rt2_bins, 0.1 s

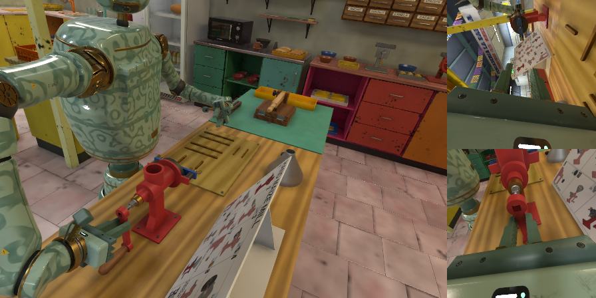R 256 -456 119, 24 91 -35, 97 -26 1, 17. L 369 158 151, 1 -100 0, 39 0 -92, 34. Base. Camera 531 -853 622, -10 85 -51, 98 18 10

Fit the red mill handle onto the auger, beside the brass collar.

0 129 130 128 128 128 128 255 128 128 128 128 128 128 176 128 128 128
